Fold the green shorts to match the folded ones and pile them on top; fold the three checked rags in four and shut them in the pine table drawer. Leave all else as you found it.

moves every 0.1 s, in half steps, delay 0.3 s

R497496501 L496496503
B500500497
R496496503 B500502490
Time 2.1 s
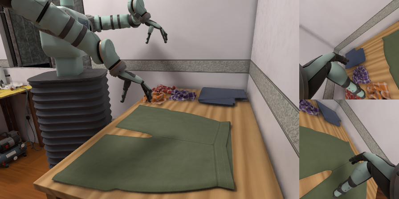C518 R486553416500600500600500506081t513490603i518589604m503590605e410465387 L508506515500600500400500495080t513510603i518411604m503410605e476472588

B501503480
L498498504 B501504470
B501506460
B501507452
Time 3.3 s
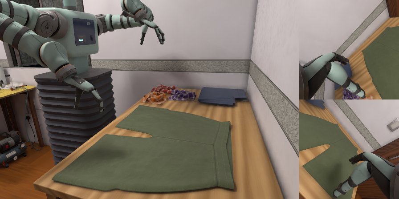C518 R444553397500600500595500469081t513490603i518589604m503590605e366465396 L501506481500600501405500531080t513510603i518411604m503410605e495472563

B502511425
B503510428
B503510433
B502509439
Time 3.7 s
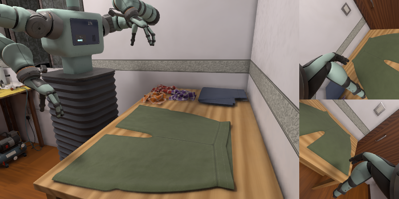C518 R414554393500600500585500447081t513490603i518589604m503590605e338465411 L490506461500600501415500553080t513510603i518411604m503410605e504472542

B501508446
B501506454
B501505463
B501504473
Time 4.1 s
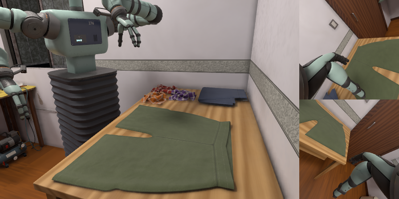C518 R389554396500600500573500431081t513490603i518589604m503590605e318465429 L477506447500600500427500569080t513510603i518411604m503410605e507472523

B501503482
B500501492
hold
hold
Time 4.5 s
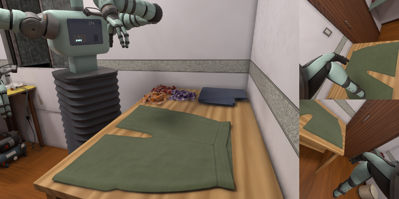C518 R376553399500600500565500424081t513490603i518589604m503590605e308465441 L468505441501600500435500576080t513510603i518411604m503410605e506472511

hold
hold
hold
hold
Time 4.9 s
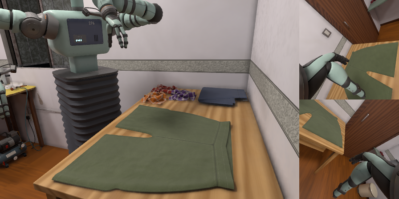C518 R375554399500600500565500424081t513490603i518589604m503590605e306465442 L468506440501600500436500577080t513510603i518411604m503410605e506472510

B504501492
B512502475
B521504459
B525504451
B525504452
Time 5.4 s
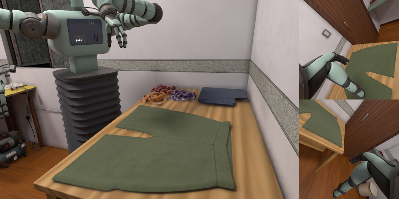C518 R373553399500600500563500422081t513490603i518589604m503590605e306465443 L467505439501600500437500578080t513510603i518411604m503410605e507472509

B519504463
B510502480
hold
hold
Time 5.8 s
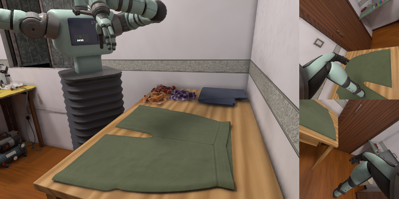C518 R363554396500600501552501414081t513490603i518589604m503590605e302466450 L461506422500600501449500586080t513510603i518411604m503410605e509472488

hold
hold
hold
hold
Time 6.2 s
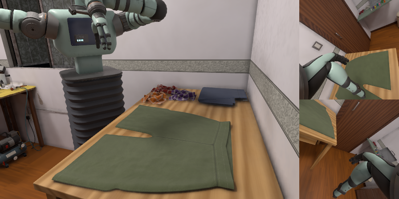C518 R360553398500600500550500413081t513490603i518589604m503590605e301465452 L458505421501600500451501587080t513510603i518411604m503410605e509471483

hold
hold
hold
R521488499500494500500 L513496509500502500500
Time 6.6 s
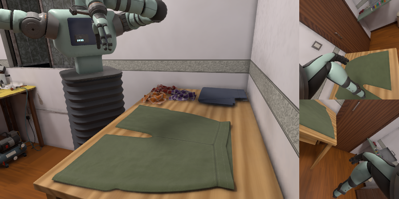C518 R361554397500600500550500413081t513490603i518589604m503590605e301466452 L460506420500600500450500587080t513510603i518411604m503410605e509472483

R547482492500488500500 L529498513501504498500
R574474486500482500500t500505501i500497501m500498500 L544500515501506498500t500495501i500503501m500502500
R593468484500478500500t500502501i500498501 L555498519501508498500t500498501i500502501
R601466486500476500500t500508502i500495501m500497500 L558498523502508496500t500493502i500505501m500503500
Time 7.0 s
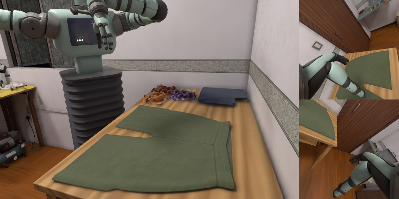C518 R364552396500600500552500415081t513490603i518589604m503590605e301467452 L461505422501600500451500587080t513510603i518411604m503410605e511472484

R602464489498474499500t500499500i500499500 L558498523500508496500t500501500i500501500
R598464491498474499500t500499500 L556498522502508496500e537522537
R597466495498474499500t500498500i500502499m500498500 L555498521502508496500t500501500i500498499m500502500
R596468497498474499500 L555500521502508496500t500496501
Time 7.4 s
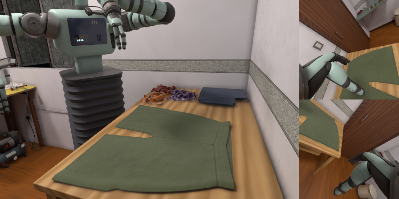C518 R384546393500600501566501425079t513494605i518584606m503587605e304482445 L473506425503600501457501590079t513506605i518416606m503413605e519474490

R595470498500476500500t500502500m500498500 L555500521502510496500t500498500m500502500
R591470501501476498500t500504501 L555498519499510497500t500496501i500498499
R587470506499476497500t500510502i500499500m500497500 L554500518499508497500t500490502i500503501m500504501
R585472509498474499500t500501500i500502499m500499500 L551500519502508496500t500501500i500498499m500501500
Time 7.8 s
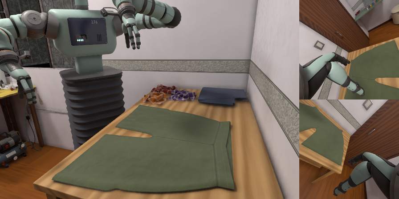C518 R406540391499600500580501440078t513493604i518582606m503585605e316493433 L485506429506600502463501593076t513506605i518418606m503415605e527478499

R581472512498474499500t500506501i500501500m500498500 L552498517502508496500t500495501i500498500m500502500
R576474514499476497500t500497499i500506498 L551500514502508496500t500505498i500494498
R572476518500476500500t500498499i500503498m500498500 L548500515502508496500t500502499i500498499m500501500
R568478521500474500500i500502499 L548500515500508496500i500500499
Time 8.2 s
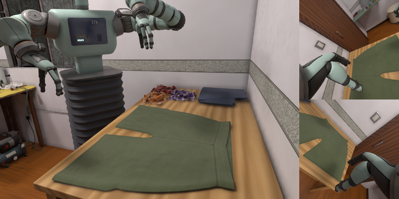C518 R425534392499600500590501457070t513499605i517579607m503583605e332498423 L497507433508600502469501595069t513501606i517420607m504417606e534481508

R563480523499474497500t500500499i500502499m500498500 L549500514500508496500t500495501i500503501m500503500e512518530
R556482526499476497500 L548500511501508498500t500483501i500509502m500507500
R550482530500476500500t500502500m500498500 L546500510501508498500t500499500i500502500m500502500
R542484532500476500500t500504500i500506498 L545500509500508496500t500497500i500502500m500501500
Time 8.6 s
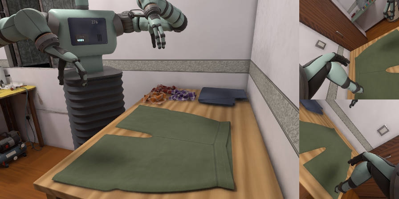C518 R441530395500600500597500475071t513497605i517580607m503582605e347498418 L509507435511599502476501597072t513503605i517418606m504418605e538483516

R537486534498476499500t500512501i501500500m500496500 L543502508500508496500t500508498i500494498
R530488538500474500500t500501500i501503498m500499500 L543500508502508496500t500504499i500499499
R526490542500474500500t500499500m500499500 L542500505502508496500t500498500i500501500m500503500
R520494546501474498500i500504498 L540502505500508496500t500501500i500500499m500501500
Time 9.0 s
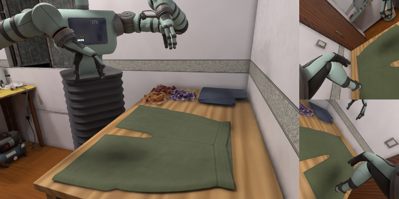C518 R452527402500600500600500494067t513500604i517580607m504580605e358498416 L519508437513599502482501598062t513496606i517422607m504422605e540486523

R516494548501474498500i500501498m500499500 L540502505500510496500t500498500i501500500
R514494552500474500500t500502500i500502499e526510502 L540502505500510496500t500491500i500505500m500503500
R517494556500474500500t500512500i499500500m500496500 L540502505497508496500t500501500i500501500m500501500
R519494556500474500500t500501500i500503499m500499500 L540504505497508496500t500498500i500502500m500502500
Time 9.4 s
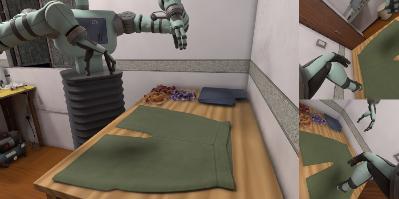C518 R458526411500600500599500514065t513501605i518579607m504578605e364498416 L529509438516599502489500599063t513498605i517421606m504423605e541487527

R520494559500474500500t500499500i500499499m500499500 L538504504500510496500t500494500i500505500m500503500
R521494564500474500500i500496499 L538506504500510496500t500503500i500499500m500500499
R520494566500474500500t500502500i500500499m500499500 L538506504500508496500t500496500i500504500m500503500
R521494569502474501500t501514499i500499501m500495500 L537506503500508496500t500504499i500499499m500499500
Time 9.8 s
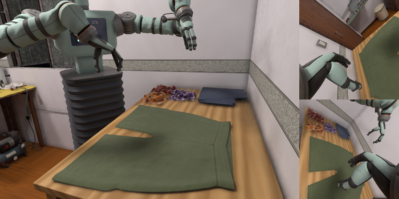C518 R462525423500600499594500534059t513507605i517581607m504576605e370499416 L539510438519598500496501600059t513495605i518423606m504425605e542488531

R523494570501474498500t500501500i500499500m500498500 L535506502498510495500t500503499
R521496573501474498500t500497500i500498499 L535508502498510495500t500502500i500500499m499500500
R522494576500474500500t499493500i500496499 L535508502500508496500t500501500i500501500m500501500
R523494579500474500500t500497500i500497499 L536510500500508496500m500501500
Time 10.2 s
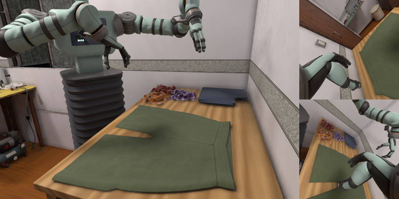C518 R468524438500600499585501552054t513510605i517580607m504574605e378499417 L548513439522598498503501600054t513493605i518426605m504426605e542490532

R524496581500474500500i500500499m500499500 L536510500500508496500t500499500
R524496581502474501500i500501500e559508525 L533508501500508496500t500498500i500503500m500501500
R523496583503474499500t500507500i500497500m500497500 L532508498498510495500t500492500i500508500m500503500
R524496586501474498500t500501500m500499500 L530510497498510495500t500501500i500501500m500501500
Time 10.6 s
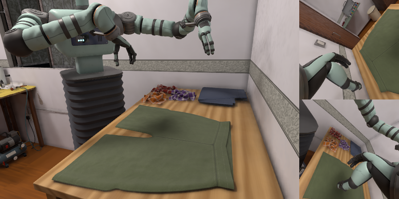C518 R473524455500600499573501568057t513505605i517575605m504574605e389499419 L557515438524597497511501599056t513495605i518427605m503427605e542492533

R523496588500474500500t500506500i500494500m500498500 L530510497500508496500t500494500i500505500m500503500
R522496590500474500500t500499500i500499500m500499500 L530510497500508496500t500502499i500497500m500501500
R522496590501474498500t500504500i500498500m500498500 L529510497500510496500t500500499
R520496584501476498500t500498500i501500500m500499500 L524510496500508496500i500497500
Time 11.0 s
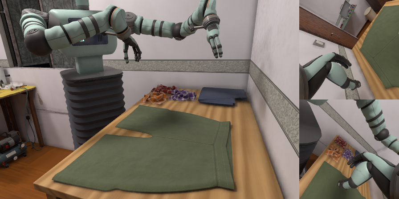C518 R480524474500600500558501582051t513508605i517573605m504572605e402500425 L565518438527596494518501598050t513492605i518431605m503428605e541493531

R517496573501480498500i500499500 L520508496499506497500i500499500
R511498555501486498500 L515504496499504497500
R506496537500490500500 L510500498499504497500
R500496518 L503498499
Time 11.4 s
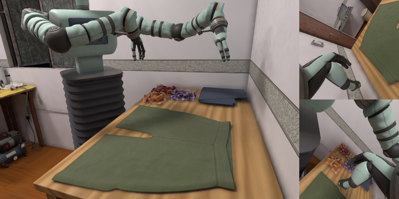C518 R485523493500600500541501591048t513510605i518571605m504570605e416498435 L572522437529596493524500597050t513492604i518429605m503429605e540494528

R497498505
R497498501501500498500
hold
hold
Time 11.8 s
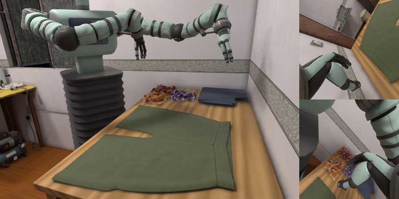C518 R487523499499600499535501594050t513508605i517570605m504570605e421497440 L574523436529595492527500596050t513492604i518429605m503429605e540495526

hold
R496496500 L495494502
R495494502 L495492502
R495494502 L495492502
hold
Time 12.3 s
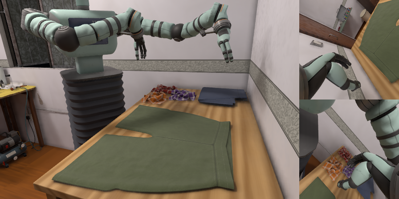C518 R487523499500600500535500594050t513508605i517570605m504570605e421498440 L574523436529595492527500596050t513492604i518429605m503429605e540495526

hold
hold
R497502501 L497500501
R497510501e502508496 L497510501e498518495
R496520500e504516491 L497522501e501532494
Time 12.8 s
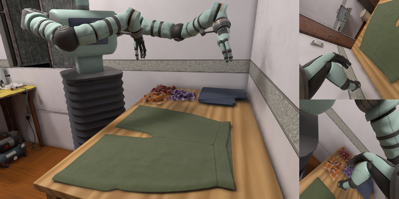C518 R487523499500600500535500594050t513508605i517570605m504570605e421497440 L574522436529595492527500596050t513492604i518429605m503429605e540494527

R496532498e506526487 L496534500e504542496
R498540499e506532487 L498542499e505546498
R498548499502500501500e505538489 L498550499e505550498
R497542501e507536490 L497542501500500500500e505546498
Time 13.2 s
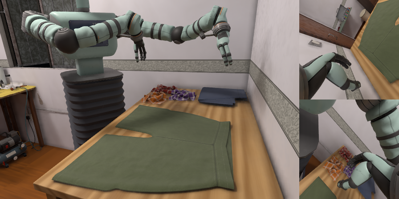C518 R486527499500600500535500594050t513508605i517570605m504570605e421500439 L574526436529595492527500596050t513492604i518429605m503429605e540498526

R496536503e507534490 L496534503e508542497
R496534503e508536488 L496532503e508542497
R497536501e508538488 L496536503e508544497
R498534499e508538488 L497534501e508542497
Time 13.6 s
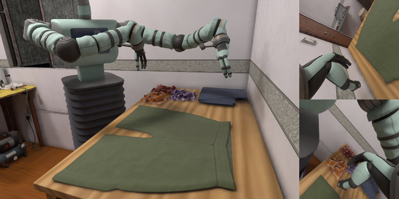C518 R487538499499600501535500594050t513508605i517570605m504570605e422507436 L574538436529595492527500596050t513492604i518429605m503429605e541509527

R498532499e510536489 L497532501502500501500e509538496
R497532501e511536488 L496532500e511540496
R495538502e511540488 L497538501e512544499
R497538501e511540488 L497536501e512546499
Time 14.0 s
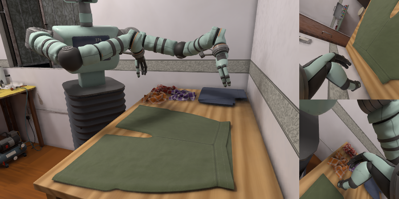C518 R487546499499600501535500594050t513508605i517570605m504570605e424515434 L574546436529595492527500596050t513492604i518429605m503429605e543518527

R497536501e512540486 L497534501e512544499
R497538501e512542486 L497538501e512546499
R497540501e512542486 L497540501e511546501
R497536501e512540486 L497534501e511542501
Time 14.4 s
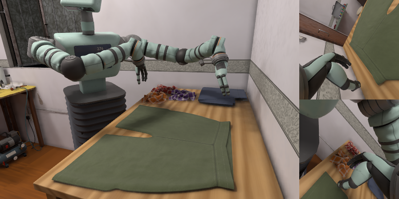C518 R487555499499600501535500594050t513508605i517570605m504570605e426524431 L574555436529595493527499596050t513492604i518429605m503429605e546528528

R497534501e513538487 L496530503e512540499
R496536503e514536485 L496532503e513540502
R496536503e515536483 L496534503498500499500e513540502
R497530501e517532484 L497526501e513538500
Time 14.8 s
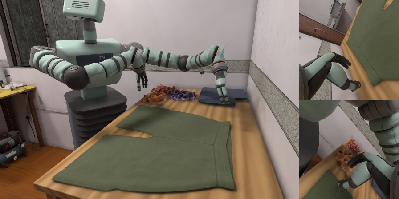C518 R487565499500600501535500594050t513508605i517570605m504570605e429533427 L574565436529595493527499596050t513492604i518429605m503429605e549537529

R497520501498500499500e516524486 L497514501e513530497
R495508502e510510489 L496504503e507514499
Re502498496 L496494504
hold
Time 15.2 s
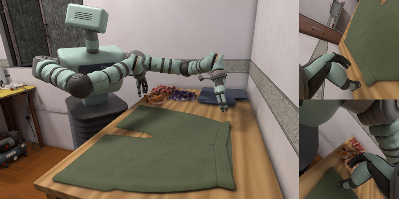C518 R487572499500600500535500594050t513508605i517570605m504570605e433540424 L574572436529595492526500596050t513492604i518429605m503429605e552545530

R496500503
L498502499500500500500
hold
R497504501 L498506499
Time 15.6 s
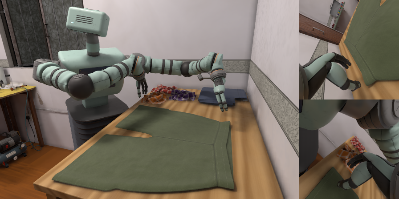C518 R486573500500600500535500594050t513508605i517570605m504570605e434540423 L574571437529595492527500596050t513492604i518429605m503429605e553546531

R498516504 L499518502501502503500
R499528506 L500532500503502508500
R500540504 L504546497504504513500
R500546504 L504552497505506516500
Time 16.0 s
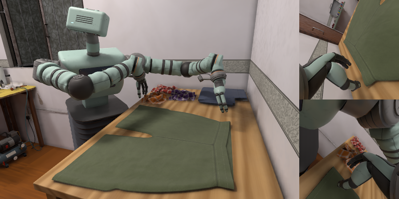C518 R486574500500600500535500594050t513508605i517570605m504570605e434541423 L574573436529595492527500596050t513492604i518429605m503429605e553546531

R500542504 L504546497505506516500
R498536504 L503536499504504513500
R496530503 L500530500
R497524501 L499524502
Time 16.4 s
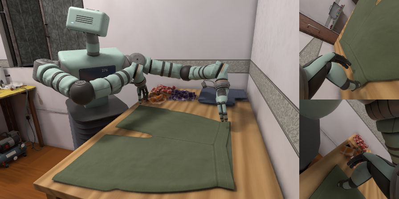C518 R487583500500600500535500594050t513508605i517570605m504570605e434547424 L575584436518598494530500595050t513492604i518429605m503429605e552551528

R497518501 L500516500500500500500
R497512501 L500510500
R497506501 L497506501
hold
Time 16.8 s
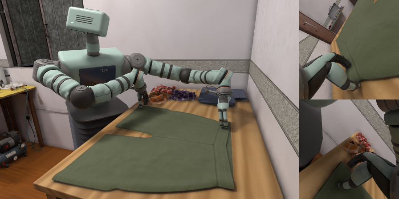C518 R487590501500600500535500594050t513508605i517570605m504570605e433552425 L575590436514599495532500595050t513492604i518429605m503429605e551555526

R498504499
Rt501501500 L500504500
hold
hold
R500502500503500499500 Lt500497500i500502500m500501500
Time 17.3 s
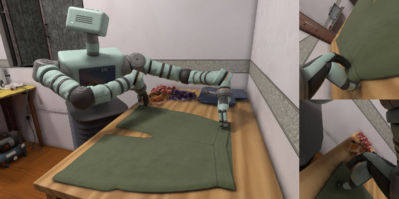C518 R487591501500600499535501594050t512508605i517570605m504570605e433552425 L575591436513599495532501595050t513492604i518429605m503429605e551556525

Rt501507500i500495500m500497500 Lt501488500i500508500m500504500
Rt500501500i500499500m500499500 Lt501480498i500513499m500506499
Rt500506500i500497500m500498500 L499504502t501479497i500514499m500507499
Rt501516498i500492499m500495499 Lt501479494i500517497m500509498
Rt500504500i500498500m500497500 Lt500489497i500513498m500507499
Rt501509499i500495499m500497499 Lt500498500i500508499m500505500
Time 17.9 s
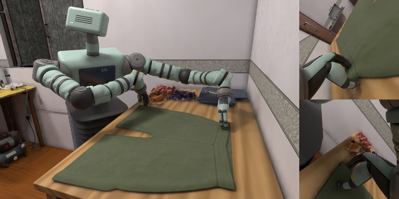C518 R487591501500600500535500594048t513508605i517568605m504569605e433553425 L575591435513599494532501595039t513484604i518432605m503432605e551556525

Rt502519497i500488498m500493499 Lt499505503i500502501m500502501
Rt503529492i500481495m500489497 Lt499506503
Rt503529492i500483496m500490498 Lt499508502i500498501m500499501
Rt502517495m500492499 Lt499510502i500494501m500496501
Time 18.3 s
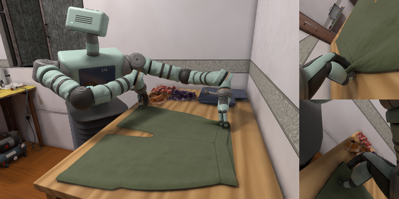C518 R487591501500600500535500594039t512513604i517564605m504565605e433553425 L575591435513599495532501595012t514467600i518445603m503441604e550556525

Rt500501501i500498501m500496501 Lt499511501i500493501m500495501
Rt500497502i500499501 Li500492501
Rt500495502i500500501m500500501 Lt500505500i500492501m500496500
R498500499t500495502m500499501 Li500492501
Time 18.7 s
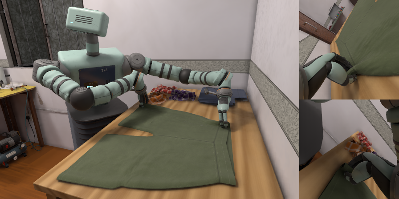C518 R487591501500600500535500594005t513535600i518549602m504555603e433553425 L575591435513599495532501595019t513475603i518444604m503441605e551556525

Rt500495502i500500501 Li500492501
Rt500495502i500500501m500500501 Lt500497500i500497501
Rt500492502i500503501m500503500 Lt501488498i500505500m500504499
Rt500489503i500508501m500506501 Lt502477495i500512498m500508499
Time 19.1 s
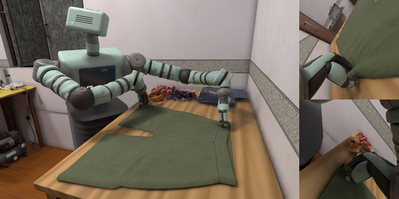C518 R487591501500600500535500594007t513532602i518550604m504553604e432553425 L575591436513599495532501595034t513484604i517439604m503436605e551556525

Rt500487502i500510500m500507500 Lt503471489i500518495m500511497
Rt500487502i500509500 Lt502480493i500515496m500508498
Rt500487502i500504500m500503500 Lt500494499i500507499m500504500
Rt500488501 Lt499502502i500503500m500500501
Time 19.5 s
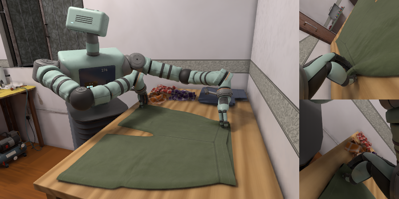C518 R487591501500600500535499594015t513528603i518555605m504556605e432553425 L575591435513599495532501595016t514471602i517444604m503441604e551556525

Rt500489501 Lt499505502i500502500
Rt500497501 Lt499504502i500502500m500500501
Rt501507500i500497500m500498500 Lt499506502i500499501m500499501
Rt500499501i500499500m500499500 Lt499510502i500496501m500498501
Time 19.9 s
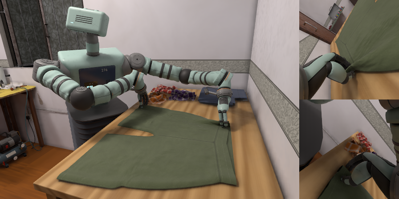C518 R487591501500600500535500594028t512520604i518561605m504560605e433553425 L575591435513599495532501595006t514465601i517447604m503445604e551556525

Rt501505499i500496499m500498499 Lt499511502i500494501m500497501
Rt501515496i500490497m500494498 Lt500510502m500497501
Rt500502500i500499500m500499500 Lt500505501i501493502m500497501
Rt501507499i500497500m500498500 Lt500498500i501496501m500499500
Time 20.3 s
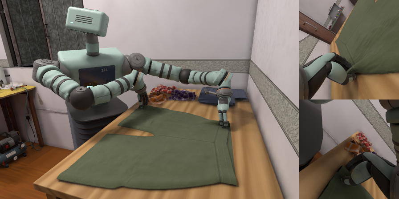C518 R487591501500600500535500594026t512521604i518559605m504559605e433553425 L575591435513599495532501595015t513473603i517447604m503444605e551556525

Rt500495502i500502502m500500501 Lt501490498i500500501m500502499
Rt501505499i500496499m500498500 Lt501485496i500505499m500504499
Rt502516494i499488496m500493498 Lt502482494i500508498m500506498
Rt503525489i499482493m500490497 Lt502481492i500511496m500507498
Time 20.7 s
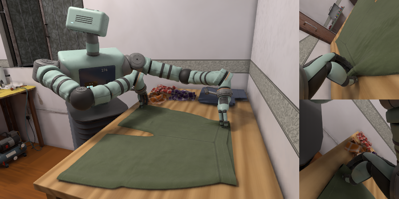C518 R487591501500600500535500594015t513528603i518555605m504556604e433553425 L575591436513599495532501595022t513479605i518445604m503443605e551556525

Rm500491497 Lt502479490i499514494m500508497
Rt503520491i500486495m500494498 Li499514495
Rt504520490i500485494m500494498 Lt502481491i499515495m501506498
Rt504521490m500493498 Lt502481490i500516494m501507498
